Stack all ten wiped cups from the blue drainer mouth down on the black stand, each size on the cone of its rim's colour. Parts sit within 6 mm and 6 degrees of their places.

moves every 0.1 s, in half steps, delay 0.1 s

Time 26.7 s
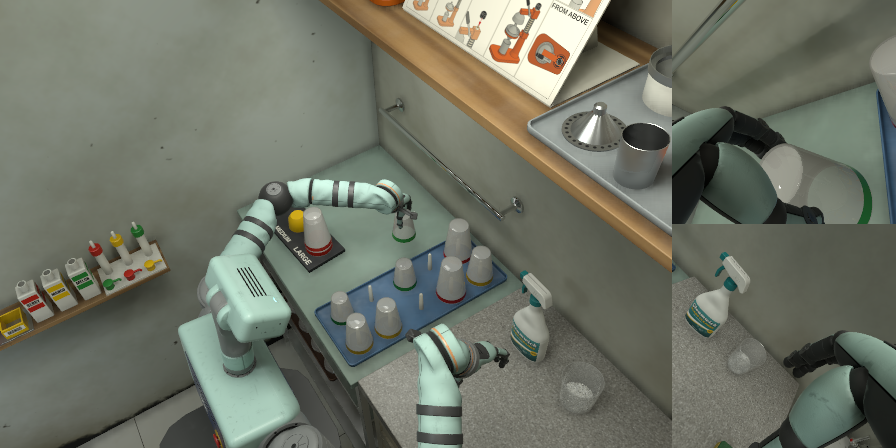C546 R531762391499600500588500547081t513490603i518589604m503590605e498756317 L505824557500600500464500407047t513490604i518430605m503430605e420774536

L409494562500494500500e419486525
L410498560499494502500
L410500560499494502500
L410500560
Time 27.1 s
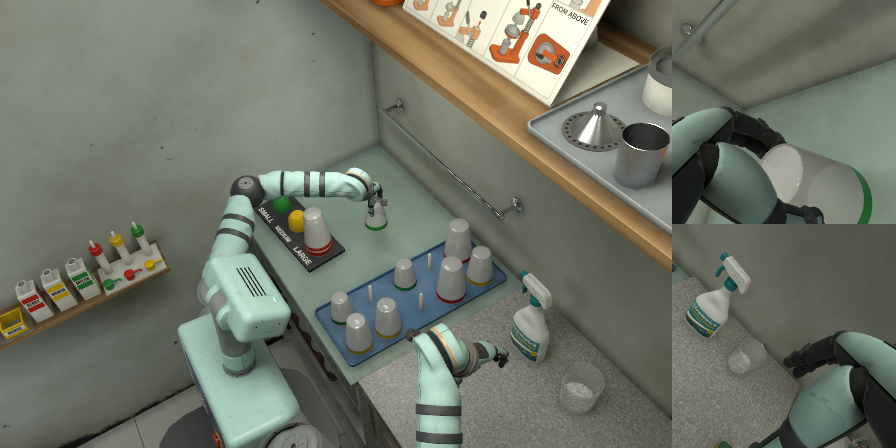C546 R531762391500600500588500547081t513490603i518589604m503590605e498756317 L485824571501600500468500405047t513490604i518430605m503430605e402772541

L410502560500496500500
L410504560500494500500
L412504561499494502500
L412504561499494502500
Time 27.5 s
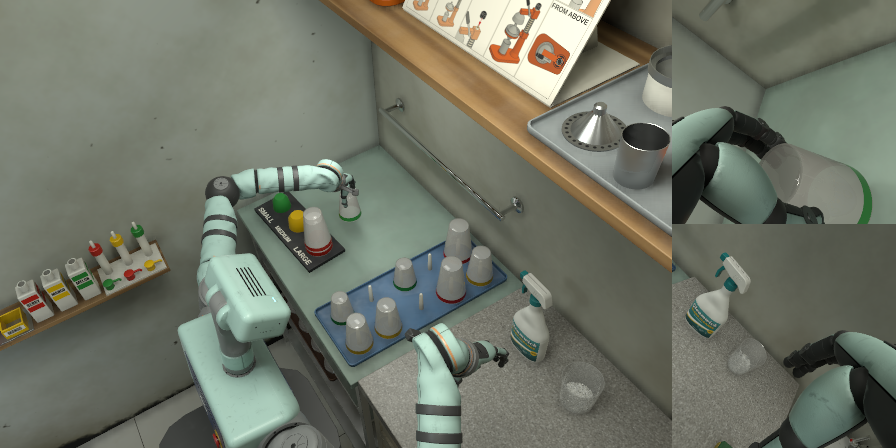C546 R531762391500600500588500547081t513490603i518589604m503590605e498756317 L465825584500600500471500404047t513490604i518430605m503430605e386771541

L412506561500494500500
L412506561500494500500
L410506558
L410508558502496501500
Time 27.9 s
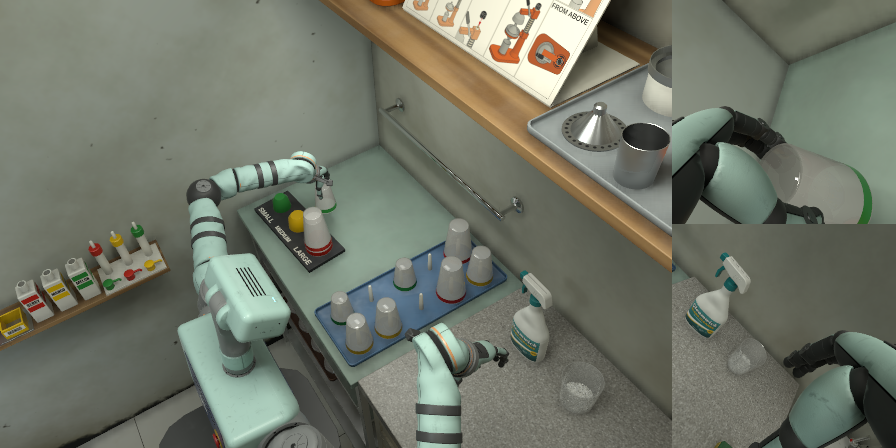C546 R531762391500600500588500547081t513490603i518589604m503590605e498756317 L448827596500600499474499403047t513490604i518430605m503430605e377771539

L410508560502494501500
L412508561500494500500
L412508559500494500500
L413510557502494501500
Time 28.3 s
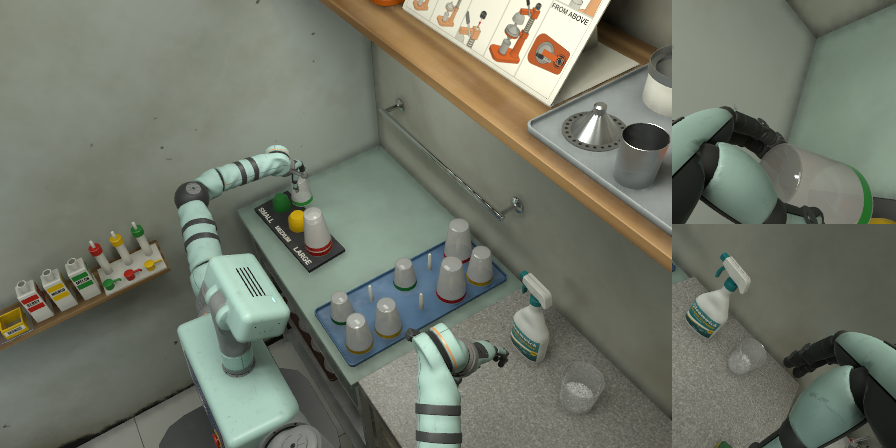C546 R531762391500600500588500547081t513490603i518589604m503590605e498756317 L428830610500600499478499402047t513490604i518430605m503430605e370770537

L415510556502496501500
L429510548502496501500t500486499m501505500
L446510534502496501500
L466508520
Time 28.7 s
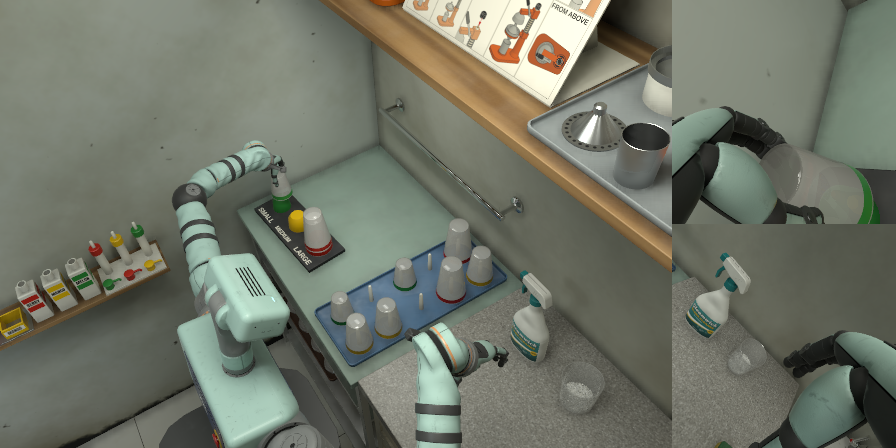C546 R531762391500600500588500547081t513490603i518589604m503590605e498756317 L411833621500600500481500402048t513490604i518430605m503430605e368771537

L485502507
hold
hold
hold
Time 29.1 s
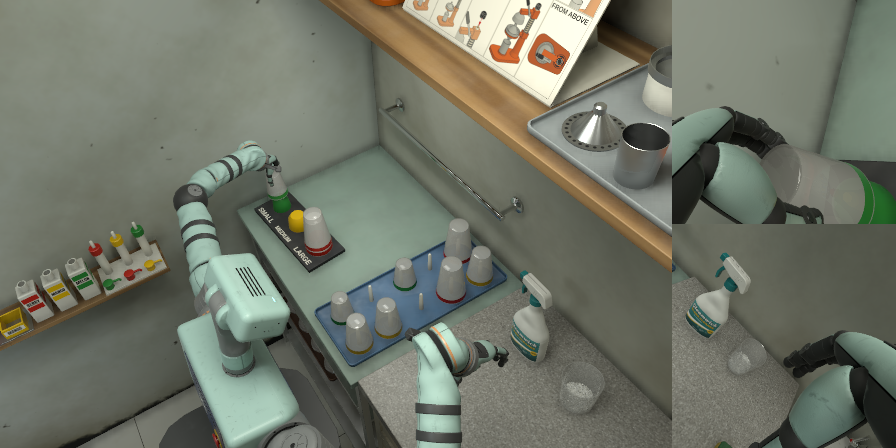C546 R531762391500600500588500547081t513490603i518589604m503590605e498756317 L408834623500600500482500402048t512490605i518430605m504430605e368772537

hold
hold
L502496494
hold
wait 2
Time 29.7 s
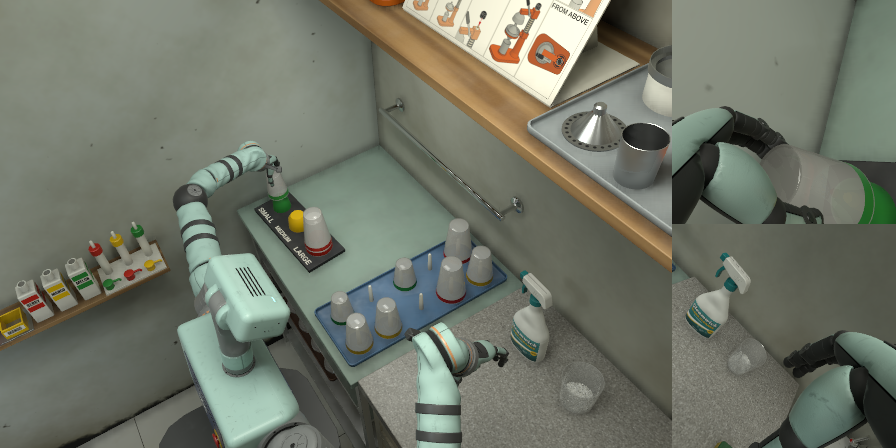C546 R531762391500600500588500547081t513490603i518589604m503590605e498756317 L408834623500600500482500402048t512490605i518430605m504430605e368772537

L502518494t501487499i499508500m500504500
L503540492t501489499i499507500
L502554494t501490499m500503499
L499556496t501491499i499507500
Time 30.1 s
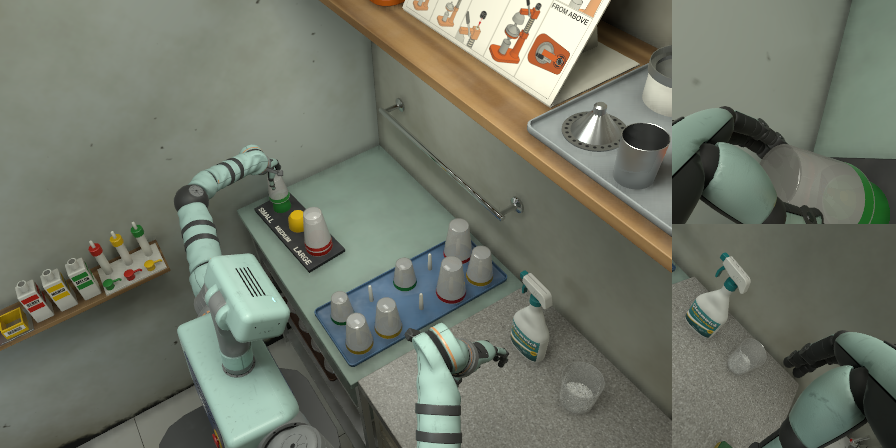C546 R531762391500600500588500547081t513490603i518589604m503590605e498756317 L409839622500600500482500402048t512490605i518430605m504430606e369773538

L499544496e516512508
L499528496t501492499i499506500
L499510496
Lm500502500
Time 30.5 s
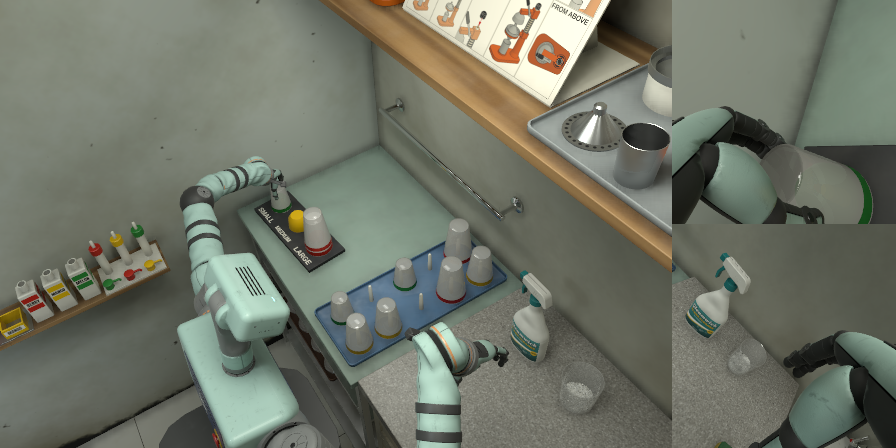C546 R531762391500600500588500547081t513490603i518589604m503590605e498756317 L409849622500600500482500402048t513490604i518430606m503430605e371776539

L499500497
hold
L500500500498500499500t500494500i500504500
L500498500t500498500i500501500m500501500
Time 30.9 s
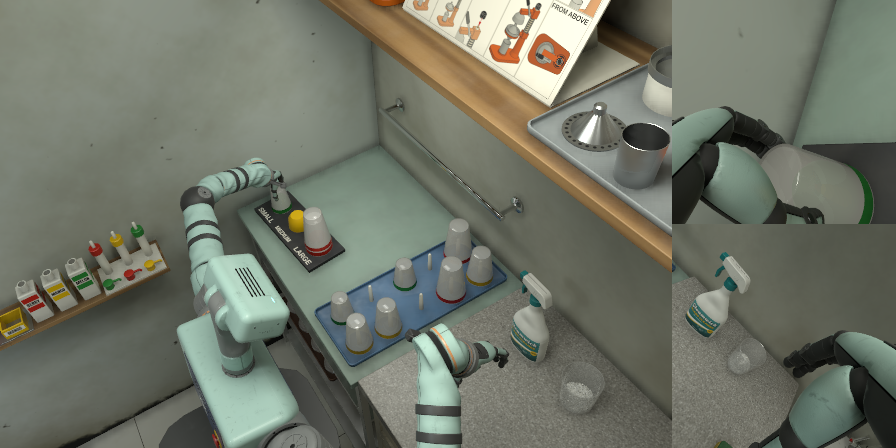C546 R531762391500600500588500547081t513490603i518589604m503590605e498756317 L409849621500600500482500402049t513491604i517430606m503429605e372777539

L498496499500500500500t500501500i500499500m500499500
L498494499t500501500i500499500m500498500
L499488497t500502500i500498500m500498500
L504470495503502499500t500502500i500497500m500497500
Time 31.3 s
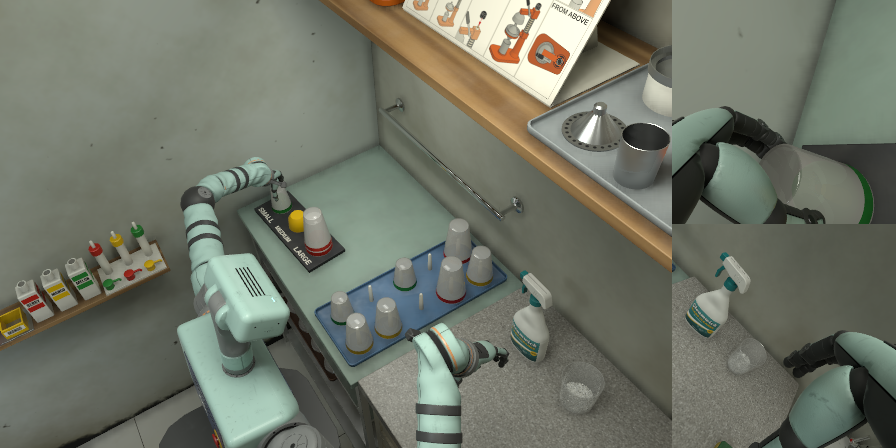C546 R531762391500600500588500547081t513490603i518589604m503590605e498756317 L409849622500600500482500402051t513492604i518428606m503428605e371776539

L511452491503504497500t500506500i500494500m500494500
L530442481503506497500t500511500i500489500m500489500
L550442471503510497500t500512500i500490500m500490500
L571452461503510497500
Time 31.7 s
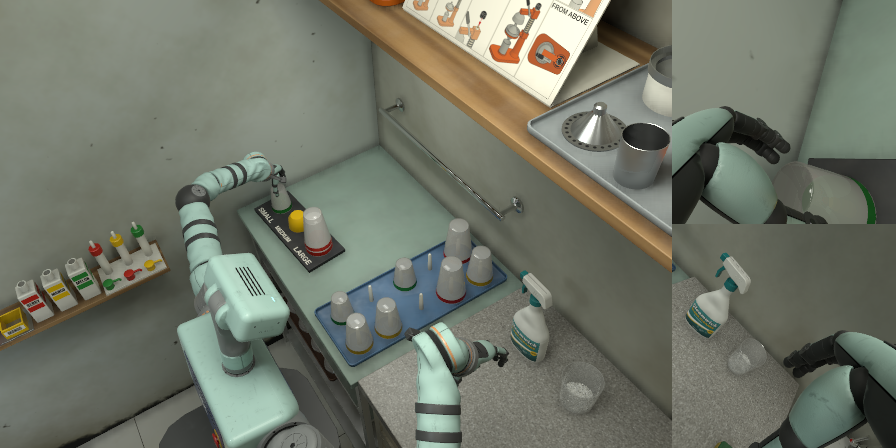C546 R531762391500600500588500547081t513490603i518589604m503590605e498756317 L413841620502600502479502402063t512498604i518422606m503422605e369773538

L586462453506510496500
L593472451506512496500
L595478450504512495500
L595482450504512495500
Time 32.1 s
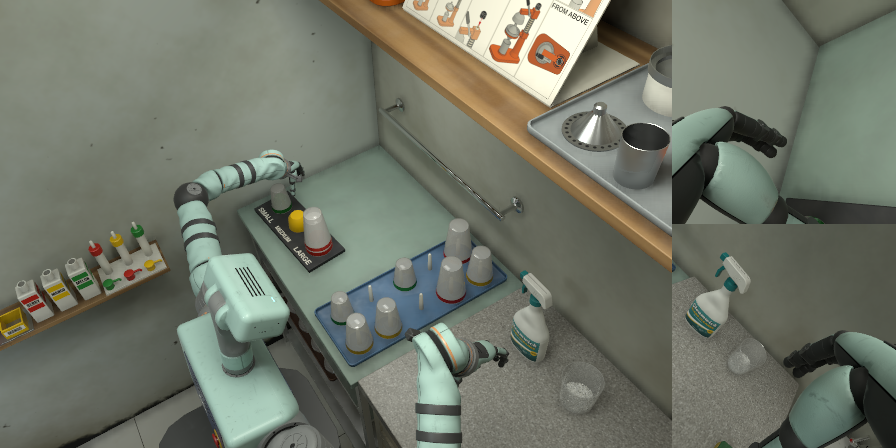C546 R531762391500600500588500547081t513490603i518589604m503590605e498756317 L431833611504600505471506404078t512506604i518415606m503416605e370771537

L593486450506512496500
L593488450506512496500
L595488450506512496500
L593490450506510496500e554506510
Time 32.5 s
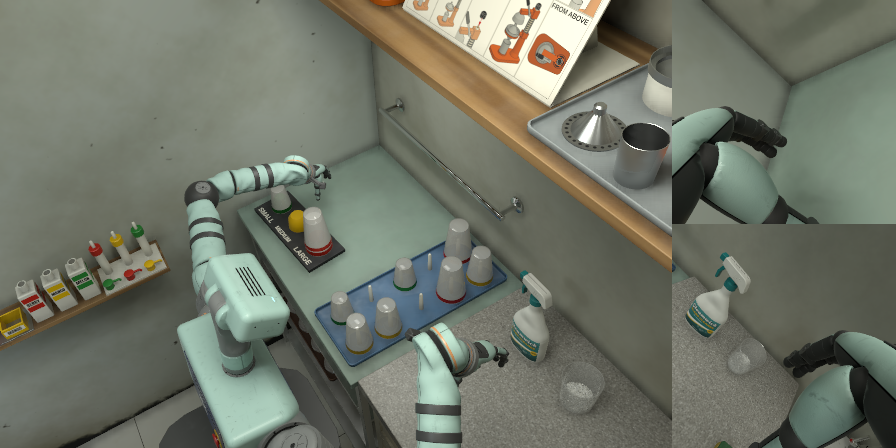C546 R531762391500600500588500547081t513490603i518589604m503590605e498756317 L452830601508599509463511408078t512506604i518415606m503416605e376773540

L593492450506512496500
L595492450506512496500
L593492451505512498500
L593492451505512498500
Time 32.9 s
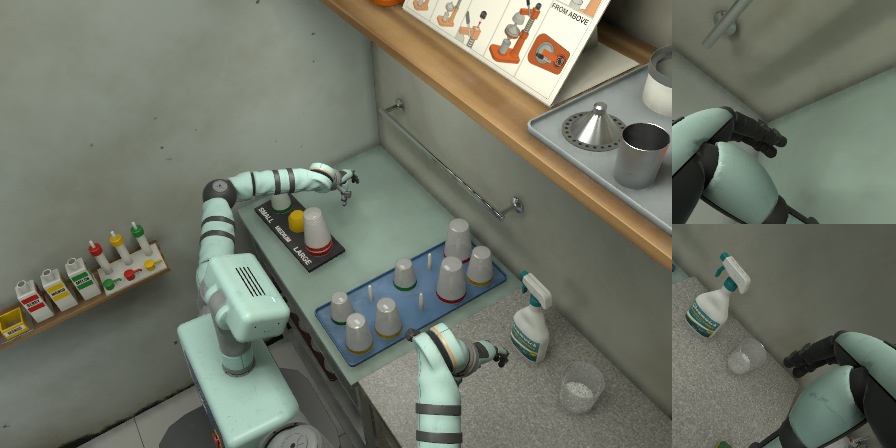C546 R531762391500600500588500547081t513490603i518589604m503590605e498756317 L474829591512599512456516412078t512506604i518415606m503416605e389775542

L595494450506512496500
L593496450506512496500e578510493
L593496450506512496500
L593494450506512496500
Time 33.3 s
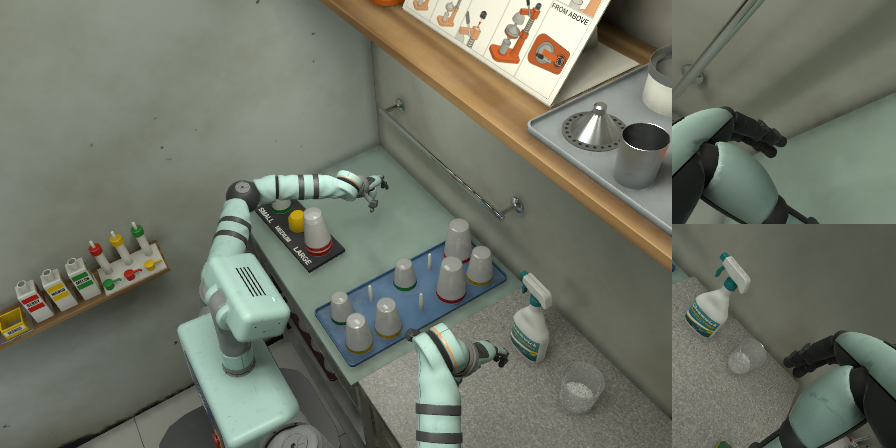C546 R531762391500600500588500547081t513490603i518589604m503590605e498756317 L495828581514598515448520417078t512506604i518415606m503416605e404777541

L593494450505510498500
L593496451507510498500
L593496451508512496500
L593496450506512496500
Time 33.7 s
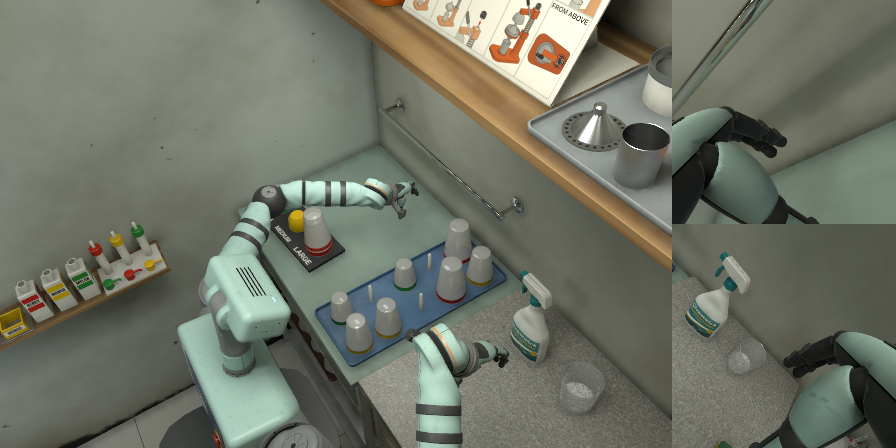C546 R531762391500600500588500547081t513490603i518589604m503590605e498756317 L517828570517597518442524422078t512506604i518415606m503416605e421781537

L593498451507512498500
L590500453507512498500
L585500455506512496500
L567502466505508498500
